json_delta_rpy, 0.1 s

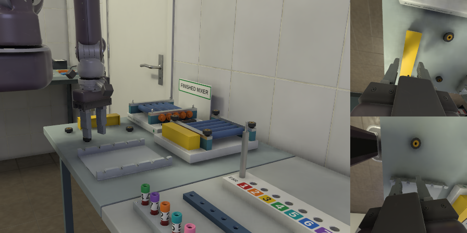R 257 -9 59, 2 -1 -100, 94 34 1, 39. L 339 221 65, 1 0 -100, -2 -100 0, 50. Base. Camera -7 -871 339, 51 82 -25, 85 -52 3

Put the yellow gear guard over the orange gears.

{"right": {"position": {"x": 2.5, "y": 0.4, "z": -0.5}, "rotation": {"roll": 0.0, "pitch": 0.2, "yaw": 0.0}}, "left": {"position": {"x": 2.3, "y": 0.2, "z": -1.0}, "rotation": {"roll": 0.0, "pitch": 0.1, "yaw": 0.0}}, "base": {"forward": 1.0, "left": 0.0, "turn_left": 0.0}}
